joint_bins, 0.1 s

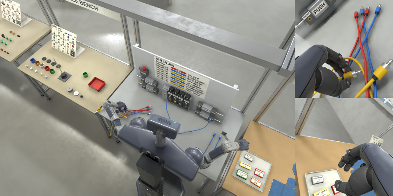R joints 31 30 9 124 -3 -100 -2, 414 -457 1151, 22 -17 -96, 73 -62 28, 27, tips 15 26 125, 24 68 126, 6 68 125, -10 40 66, -22 39 60. L joints 92 44 -41 49 67 -85 -80, 315 597 877, -1 -12 -99, -96 29 -2, 8, tips 14 -36 124, 25 -59 126, 5 -58 125, -10 -41 58, -22 -41 52. Torso joints 691. Base. Camera -402 -264 2748, 43 33 -84, 54 -84 -6

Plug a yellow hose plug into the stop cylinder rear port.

128 128 128 128 128 128 128 71 128 128 128 128 128 128 128 128 128 128 128 128 128 128 128 128 130 129 130 128 125 131 0 128 128 128 128 128 128 128 128 128 128 128 128 128 128 128 128 128 128 128
